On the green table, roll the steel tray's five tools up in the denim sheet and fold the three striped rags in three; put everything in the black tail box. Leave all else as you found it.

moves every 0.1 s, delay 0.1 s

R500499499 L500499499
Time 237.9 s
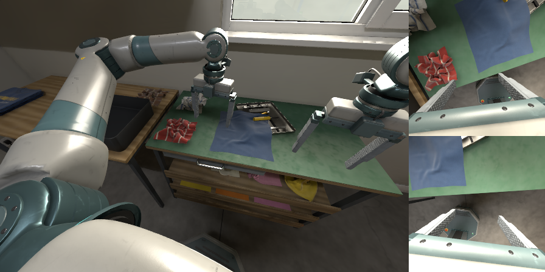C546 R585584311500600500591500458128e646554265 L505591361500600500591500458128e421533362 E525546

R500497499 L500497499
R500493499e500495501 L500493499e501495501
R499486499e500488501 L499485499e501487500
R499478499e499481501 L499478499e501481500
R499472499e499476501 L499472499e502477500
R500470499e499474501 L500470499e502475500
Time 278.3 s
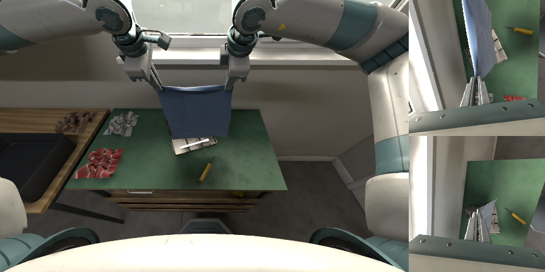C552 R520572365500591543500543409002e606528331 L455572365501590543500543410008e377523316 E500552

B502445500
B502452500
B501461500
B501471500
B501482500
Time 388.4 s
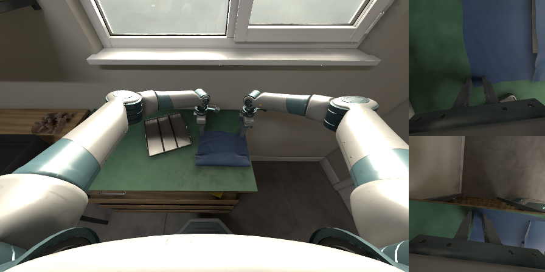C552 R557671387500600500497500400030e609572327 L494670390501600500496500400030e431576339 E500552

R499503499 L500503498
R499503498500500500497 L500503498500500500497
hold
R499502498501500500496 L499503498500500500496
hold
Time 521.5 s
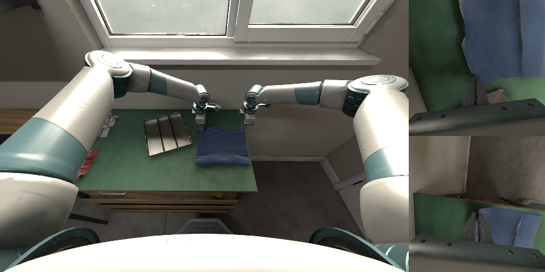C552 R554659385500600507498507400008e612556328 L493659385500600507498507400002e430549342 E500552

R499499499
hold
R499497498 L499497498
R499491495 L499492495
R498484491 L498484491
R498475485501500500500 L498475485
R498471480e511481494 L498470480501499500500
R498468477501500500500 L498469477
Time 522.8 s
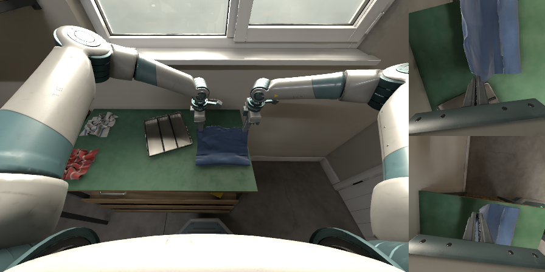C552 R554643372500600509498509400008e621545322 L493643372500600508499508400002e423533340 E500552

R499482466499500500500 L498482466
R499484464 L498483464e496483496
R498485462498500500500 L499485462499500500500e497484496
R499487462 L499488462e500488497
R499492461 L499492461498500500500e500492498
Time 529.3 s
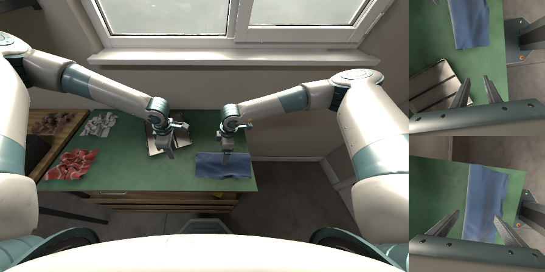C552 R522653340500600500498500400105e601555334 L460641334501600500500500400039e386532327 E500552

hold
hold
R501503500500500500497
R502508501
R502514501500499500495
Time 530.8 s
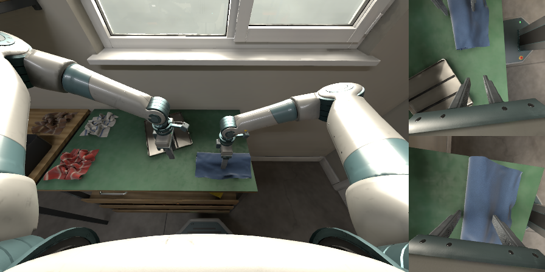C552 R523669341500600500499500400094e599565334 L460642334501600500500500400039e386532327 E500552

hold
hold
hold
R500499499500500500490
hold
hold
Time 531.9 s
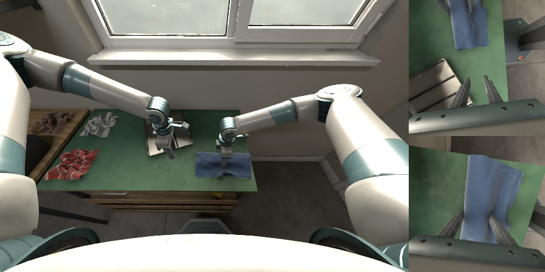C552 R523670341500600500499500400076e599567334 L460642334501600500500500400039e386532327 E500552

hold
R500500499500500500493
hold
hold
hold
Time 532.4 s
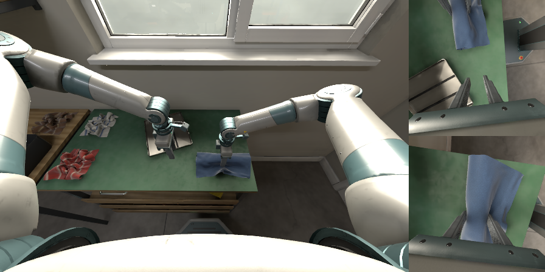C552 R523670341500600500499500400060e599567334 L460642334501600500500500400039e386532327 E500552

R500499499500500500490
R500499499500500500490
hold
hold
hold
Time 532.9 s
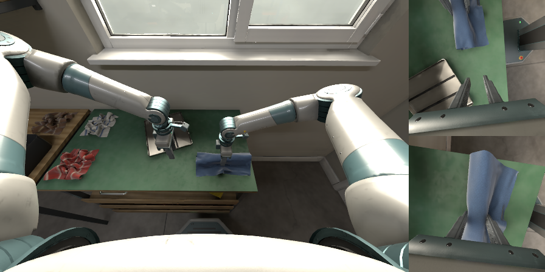C552 R523670341500600500499500400052e599567334 L460642334501600500500500400039e386532327 E500552

hold
hold
R500499499500500500490
R500499499500500500490
R500499500500500500490
R500499500500500500490
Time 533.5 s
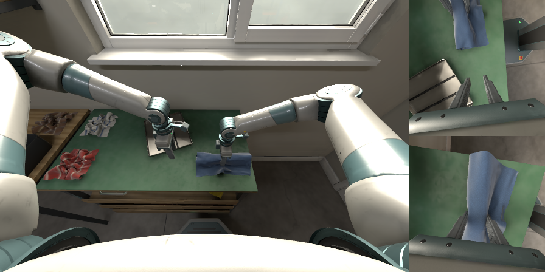C552 R523670341500600499499499400050e599566334 L460642334501600500500500400039e386532327 E500552

R500498500500500500490
hold
R500497500
R500496500
hold
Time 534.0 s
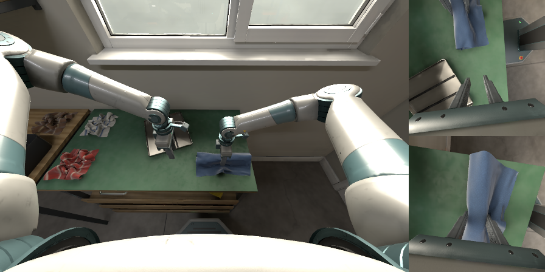C552 R523670341501600499499499400050e599566334 L460642334501600499500500400039e386532327 E500552

R501495499
R500494499
hold
hold
hold
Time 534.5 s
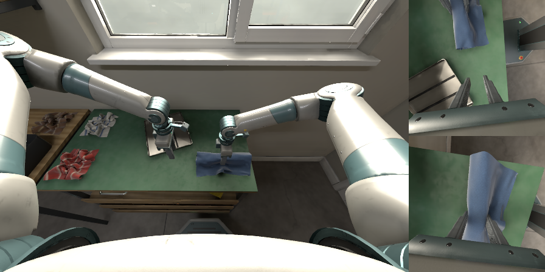C552 R523669341500600499499499400050e599566334 L460642334501600500500500400039e386532327 E500552

hold
hold
R500497499
R500496499
R500494499
R501492499
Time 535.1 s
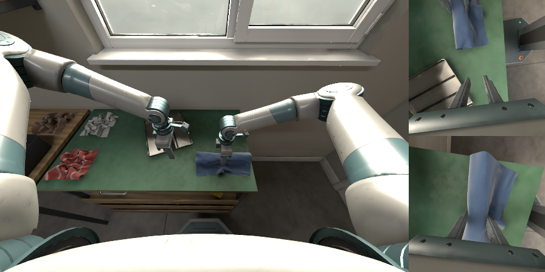C552 R523668341500600499499499400050e599565334 L460642334501600500500500400039e386532327 E500552

R501491499
R500491499
R500490499
R500490499
R500491499
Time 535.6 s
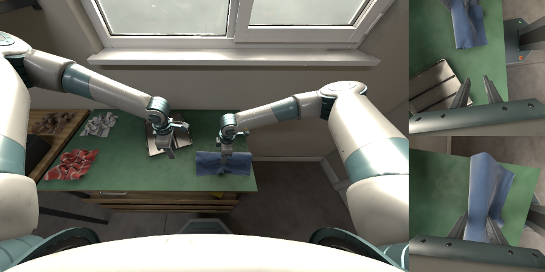C552 R523665341500600499499499400049e600563334 L460642334501600499500499400039e386532327 E500552

R500492499
R500493499
R500494499
hold
hold
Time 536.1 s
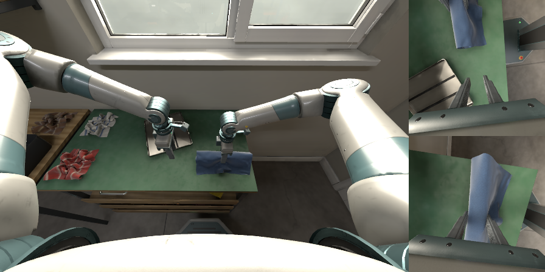C552 R523663341500600499499499400049e600562334 L460642334501600499500499400039e386532327 E500552

R500497499
hold
hold
hold
R501494502502500500500
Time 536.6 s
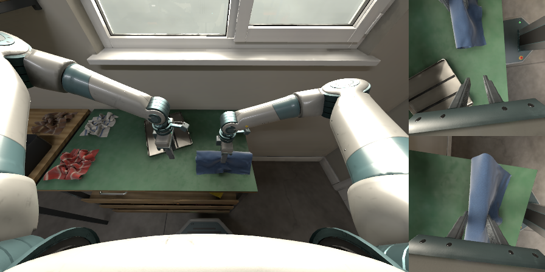C552 R523663341500600499499499400049e600562334 L460642334501600499500500400039e386532327 E500552

R501491504504500500500
R500486508506500500500
R500484511507500500500
R500482514508500500500
R500483515509500500490
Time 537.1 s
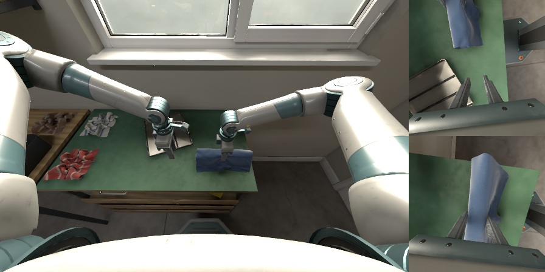C552 R523659344500600506499506400040e601559334 L460642334501600500500500400039e386532327 E500552

R501488514509500500460
R501493510
hold
R500498502
hold
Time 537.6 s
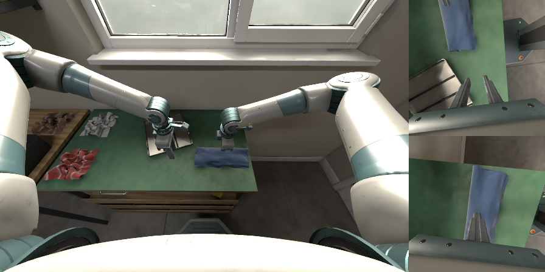C552 R523656349500599514499514401000e601557334 L460642334501600499500499400039e386532327 E500552

R500499499
hold
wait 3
R512495499498500503510 L502501501500500500507
R526491498497499506522 L504502503500500500518
R543486499495499510500 L508504506
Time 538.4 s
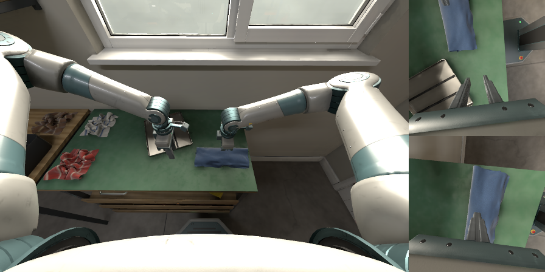C552 R525655349499599513499513401016e606557332 L461642334501600499500499400057e387533328 E500552

R554484498493498514514 L510505508500500500511
R559484498492498516500 L511506509
R557487498492498517511e568494444 L511507509500500500507
R551491498494499519500 L511507509501500498500
R546495499495499520510 L510507508501500496506
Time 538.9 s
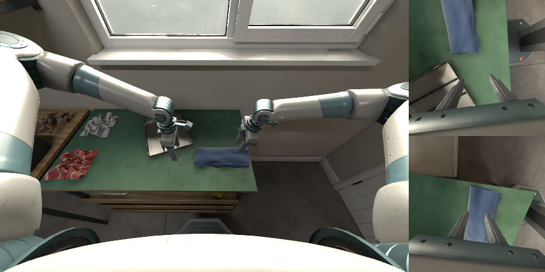C552 R545650349479598503500503400047e634554311 L464644338501600499500499400075e391535330 E500552

R542499497497499522500 L509507508501500493500
R541501496499500523510 L509506506500500492505
R539503496500500524500 L510506506500500491500
R538504496501500524510 L510506506500500491506
R534505496501500524500 L510507505501500491500
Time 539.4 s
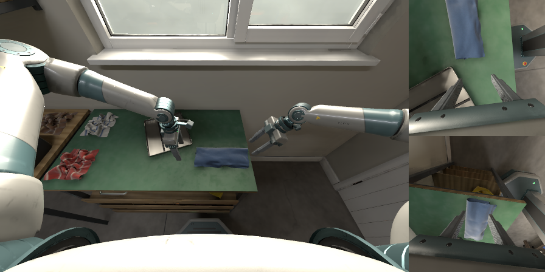C552 R563650348450586499500499400077e651561288 L469648342510599499500499400092e388540329 E500552

R530506496501500524509 L510507505501500491506
R524506496501501524500 L509507504501500491500
R518507496501501524506 L509507504500500491505
R511508497501501524500 L509507504500500489500
R505510498501500524504 L509507503500499488503
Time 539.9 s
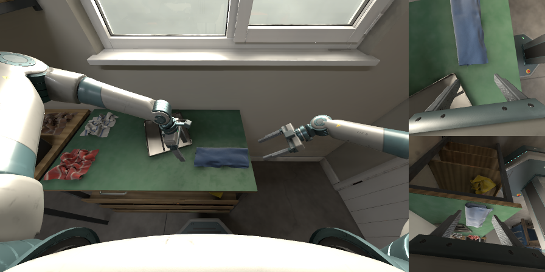C552 R573653347426567499500499400092e655568279 L472650344521598500499500400103e384544328 E500552

R499514498501500524500 L508507502500500487500
R495518499501500524503e484539510 L507507502500500486503
R493520498501501522500 L507507502500500486500e484518489
R491519499501501519500 L506506501500500488500
R491516499501501515500 L504504501500500490500
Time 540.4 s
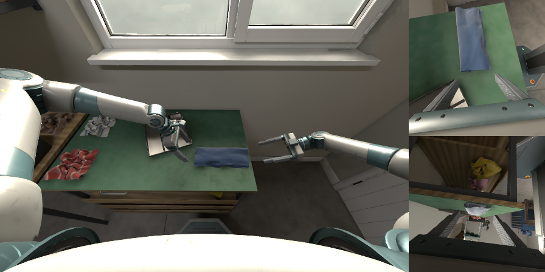C552 R574660346407536500500500400099e649585280 L476654345540592500500500400109e377553323 E500552

R492512499501500511500 L503503500501500493500
R494507499
R496504498500500503500
L500500499500500499500
hold
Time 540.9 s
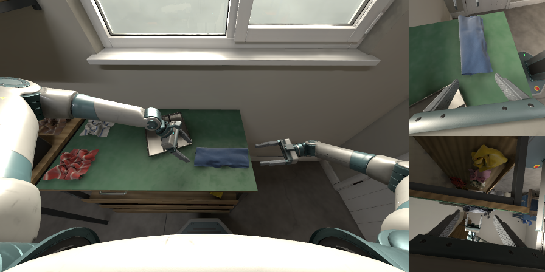C552 R571664346403524500500500400099e646592282 L478655346546589500500500400109e375555322 E500552

R499499499
hold
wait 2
R498498500 L498499498
hold
hold
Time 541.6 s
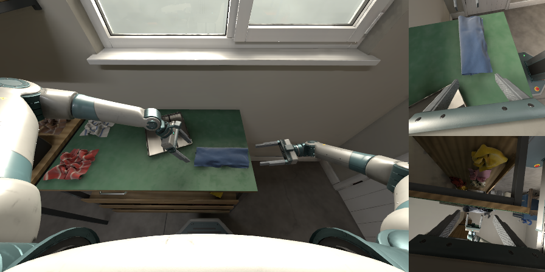C552 R571664346403524500500500400099e646592282 L477655345547588500500500400109e374555321 E500552

hold
hold
R499495498500500496496 L500498497500499501495
R499490496500500491487 L501496495500499503482
R499484494500500485500 L504493493500500506500
R500480492500500480491 L505491491500500508488
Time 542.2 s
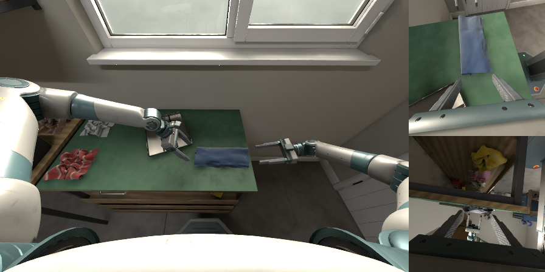C552 R571663346404528500500500400086e647589281 L477654345546589500500500400091e375555321 E500552

R500479491500500477500 L507491490500500509500
R500480490500500476491 L506492490500500509489
R499483490500500476500 L506494490500500509500
R499486490500500476492 L506496491500500509493
R496489489500500476500e505467503 L507498490500500509500
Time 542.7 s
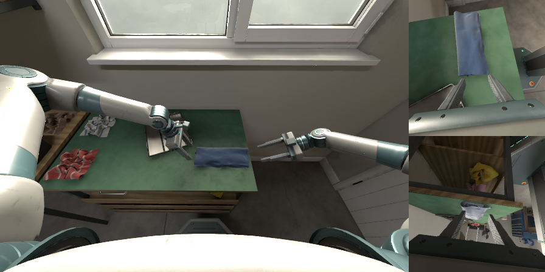C552 R571655342419558500500500400060e656570276 L480651341534594500500500400061e384549328 E500552

R492491489500500476493 L508499490500500509492
R486492488500500476500 L509499491500500509500
R482493488500500475492 L509500491501500509492
R479493487500500475500 L509500491501500509500
R477494488500500475492 L509501490500500509492
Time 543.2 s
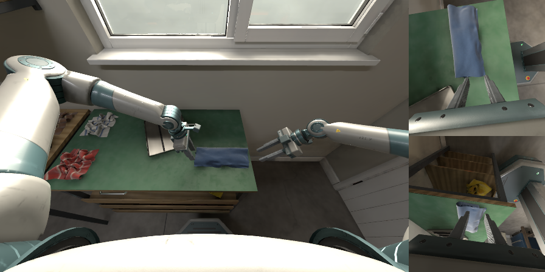C552 R567653338440580500500500400045e656561279 L484651338523597500500500400045e393547333 E500552

R476495488500500475500 L508502490500500509500
R476497488500500476494 L508503490500500509494
R477502488500500475500e464491557 L507506490500500509500
R479508489500501476495e458495559 L507509489500500508495
R480514490501501478500e455500557 L506514490500500507500
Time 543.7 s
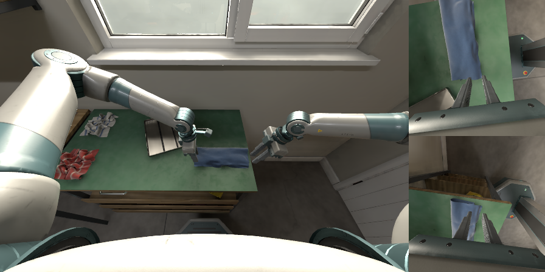C552 R558652333471596499500499400031e647556296 L487653335510599500500500400031e406545338 E500552

R483518492501500480500 L504517491500500506500
R486518493501500484500 L503516492500500505500
R489515494500500488500 L502513493500500504500e518507504
R493509496500500493500
R496504497500500497497
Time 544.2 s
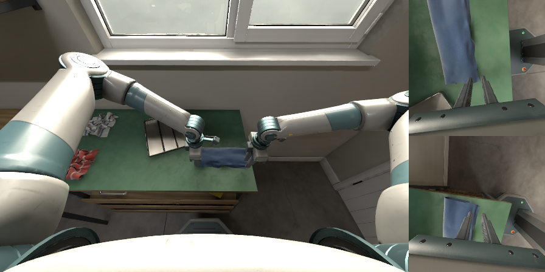C552 R551659330498600500500500400026e628558317 L490659331501600500500500400026e417549340 E500552

R499501498500500499497 L500501499
L500500499
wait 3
R499499499
L499499499
hold
hold
R499503499
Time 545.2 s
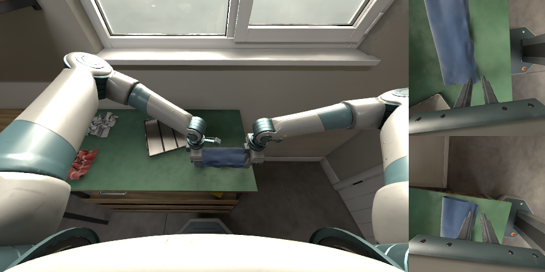C552 R551660329500600500500500400023e628558317 L490660331500600500500500400026e417549340 E500552

R499506500
R499511500
R499514501
R499516501
R498516501
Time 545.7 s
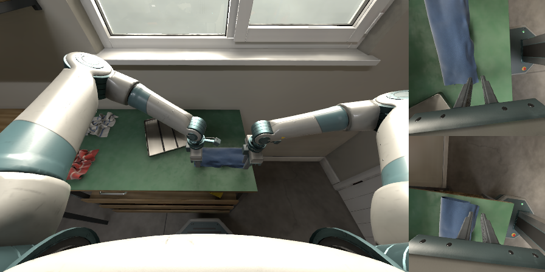C552 R551664330500600500500500400023e627560318 L490660331500600500500500400026e417549340 E500552

R498515501
R498513501
R499511500
R499508500
hold
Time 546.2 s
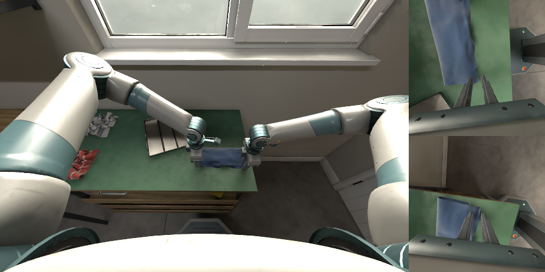C552 R550670330500600500500500400023e626564318 L490660331500600500500500400026e417549340 E500552

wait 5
R500501499
hold
hold
R499501499500500499496
hold
